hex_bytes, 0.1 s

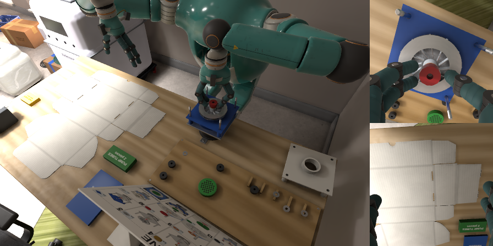R -262 449 709, 0 100 0, 83 0 -56, 126, tips 0 -75 146, 12 74 147, -12 74 147. L 60 521 523, 0 100 0, 97 0 -25, 33, tips 0 26 145, 12 -24 146, -12 -25 146. Base. Camera 1406, -5 77 64, 100 7 0

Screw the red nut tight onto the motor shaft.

8008008008008008000008008008008008008008008008008008008007FC7FB562BBF800800800800800800800800800800800800
